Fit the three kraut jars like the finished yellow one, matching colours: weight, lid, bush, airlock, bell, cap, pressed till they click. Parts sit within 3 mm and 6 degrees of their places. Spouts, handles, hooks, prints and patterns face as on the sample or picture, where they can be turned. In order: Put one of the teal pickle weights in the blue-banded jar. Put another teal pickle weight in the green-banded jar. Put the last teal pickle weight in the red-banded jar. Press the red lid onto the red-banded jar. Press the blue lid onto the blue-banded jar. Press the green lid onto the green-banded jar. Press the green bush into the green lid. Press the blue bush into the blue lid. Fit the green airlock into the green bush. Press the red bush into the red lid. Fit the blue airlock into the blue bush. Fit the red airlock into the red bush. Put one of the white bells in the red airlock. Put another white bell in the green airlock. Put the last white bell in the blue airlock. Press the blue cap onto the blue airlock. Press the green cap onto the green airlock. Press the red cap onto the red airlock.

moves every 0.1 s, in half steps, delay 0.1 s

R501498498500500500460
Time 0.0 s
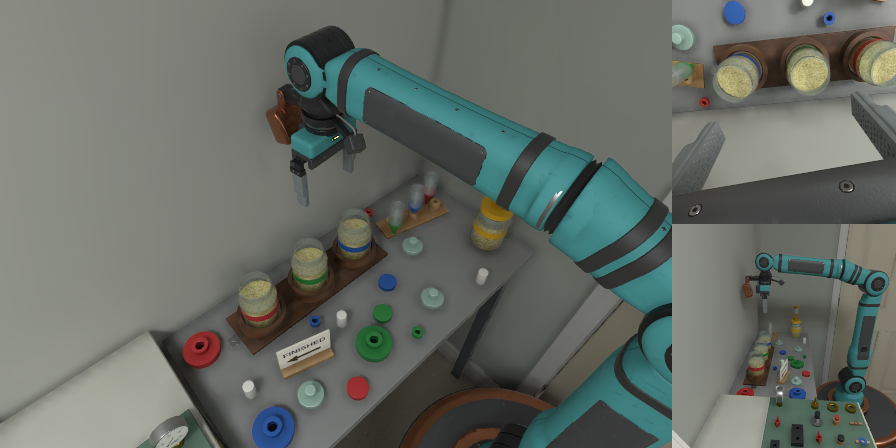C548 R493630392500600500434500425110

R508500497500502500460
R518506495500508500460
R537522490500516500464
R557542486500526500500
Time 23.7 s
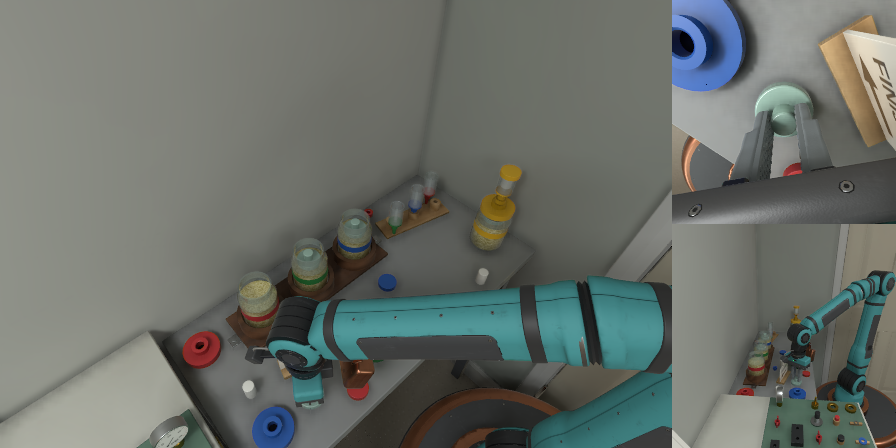C548 R484699325500600500485500599020

R493404510500496500500
R486386522500496500500
R478382536500496500500
R465392555500496500500
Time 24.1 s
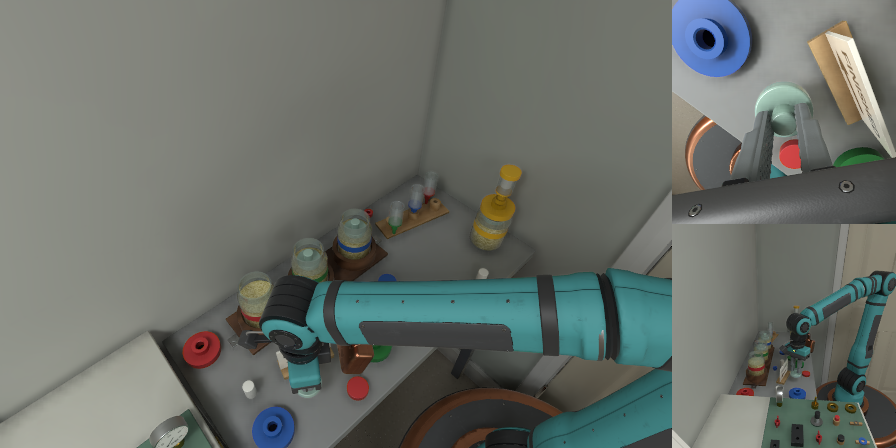C548 R482683327500600500483500599020

R455404568500496500500
R444422582502496501500
R437438593502496501500
R434454600502494501500
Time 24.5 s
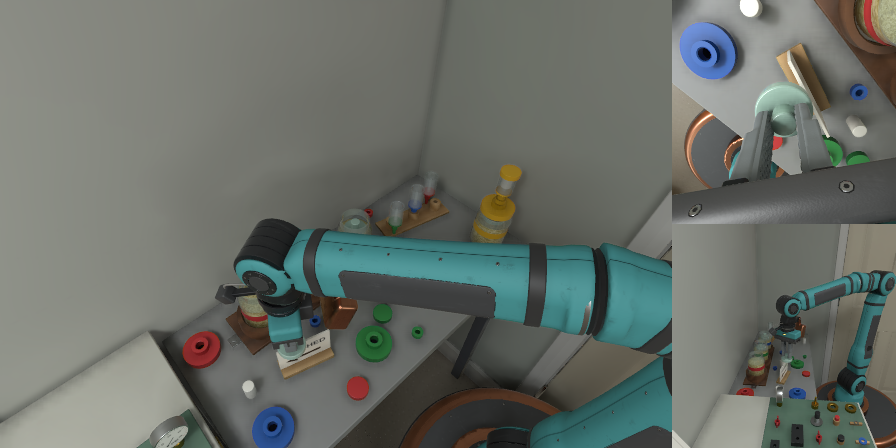C548 R474667339500600500481500598020

R433464604
R434470600502496501500
R438476595502496501500
R453486573
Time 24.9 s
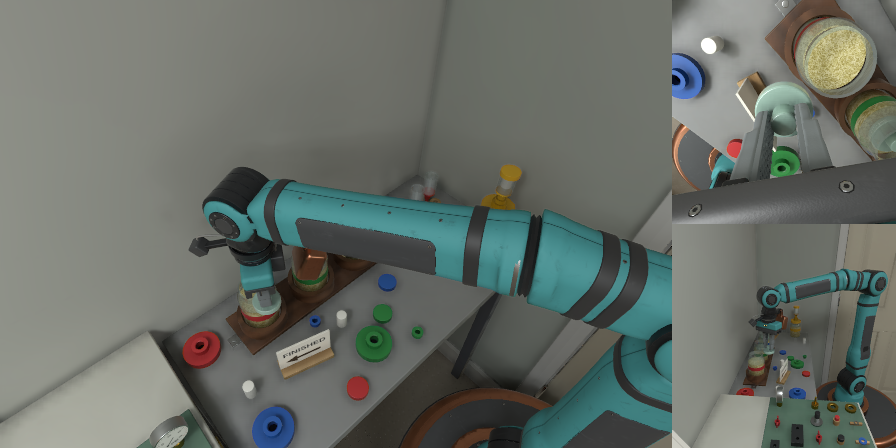C548 R462661357500600500478500598020

R469494552
R484498526
hold
hold
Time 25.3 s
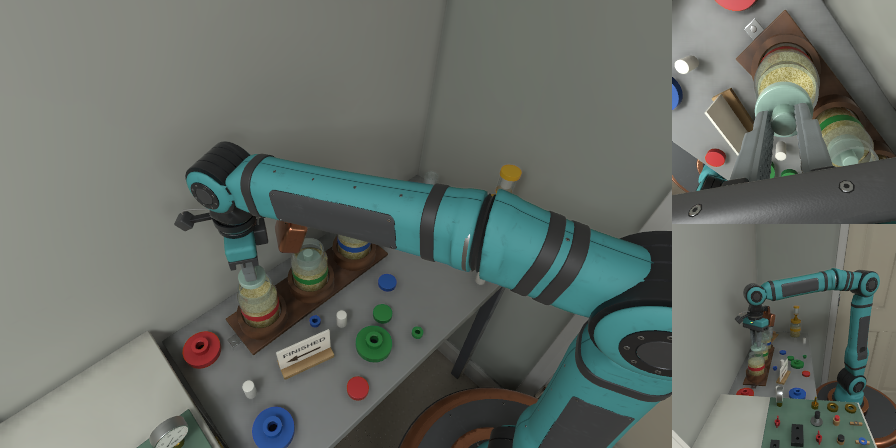C548 R456660366500600500477500597020

hold
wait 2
R503512499
R504528500
R504544500
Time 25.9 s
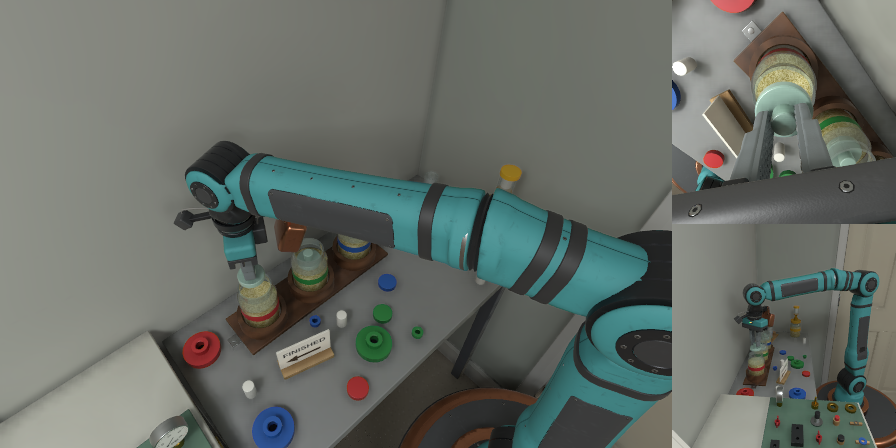C548 R456661366500600500477500597020

R503548499
R503548499
R503548499
R503542499
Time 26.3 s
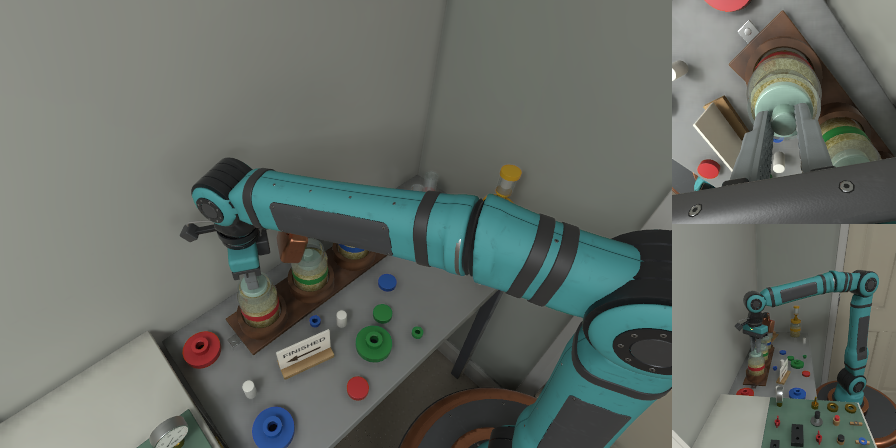C548 R456670366500600500477500597020

R503536499
R503522499
hold
hold
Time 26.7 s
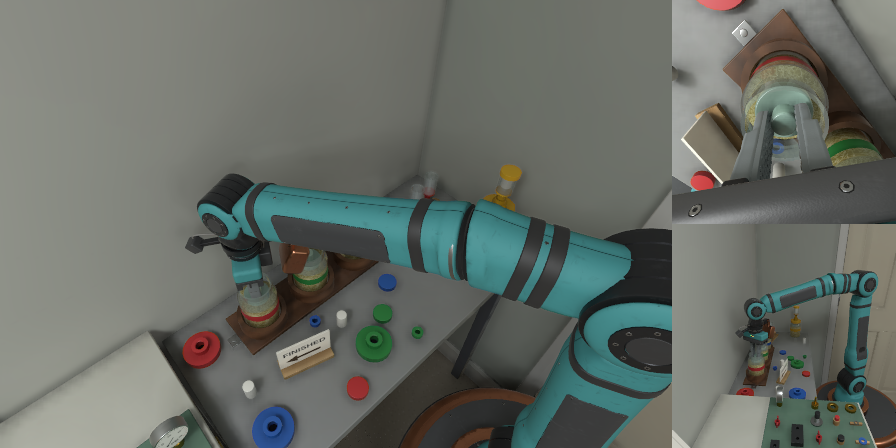C548 R456676366500600500477500597020

hold
hold
R500498500500498500510
R500498500500498500507
hold
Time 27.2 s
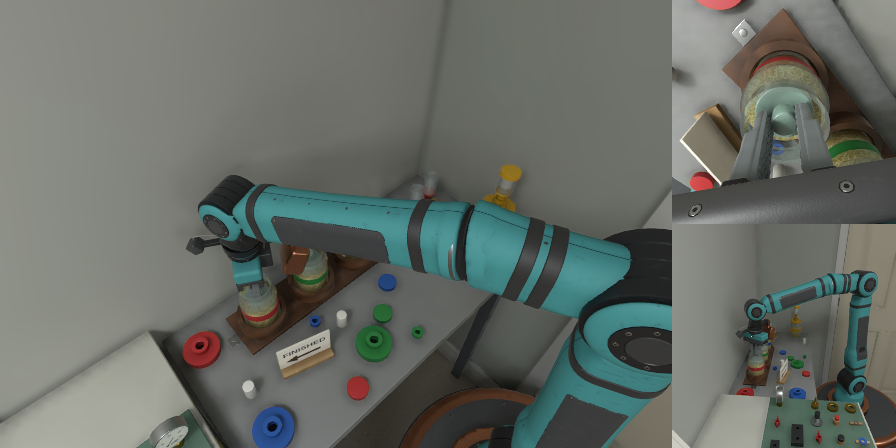C548 R456676366500600500476500597030

R503498499
hold
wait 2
R502482501
R501468498
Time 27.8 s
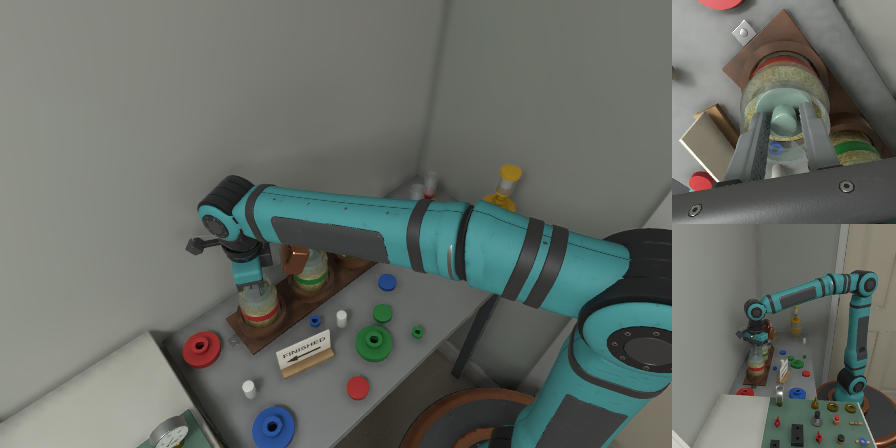C548 R456676366500600500476500597027

R497454497
R487454490499496497500
R464468478500490496500
R442492463501484492500
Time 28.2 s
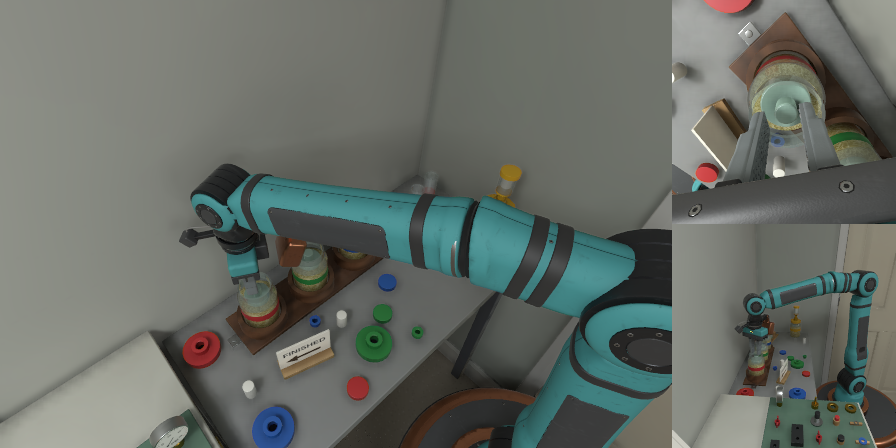C548 R454668365501600500474500597027

R420520449504478491500
R411538444505476489500
R408554442505474489500
R412562446505474489527
